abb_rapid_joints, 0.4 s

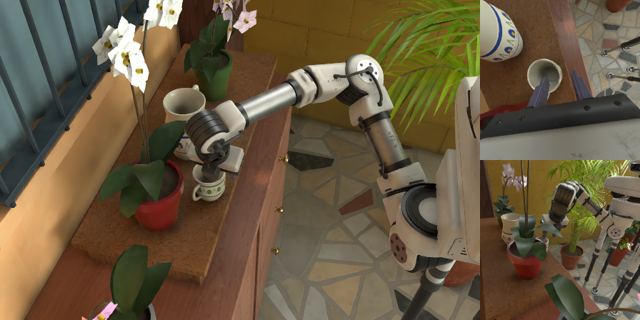R joints 60 121 -80 106 -74 108 141, 684 -84 1126, -1 -40 -92, -100 8 -3, 44. Torso joints 642. Camera 463 645 1972, 16 -66 -73, -97 -24 0
MoveAbsJ [59.5,120.6,-80.2,105.6,-73.7,107.9,141.4], vmax, fine, tool0;
g_MoveTo 43.9;
Set_torso [642.2];

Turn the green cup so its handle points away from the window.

MoveAbsJ [58.9,119.4,-82.0,105.9,-75.3,106.5,141.5], vmax, fine, tool0;
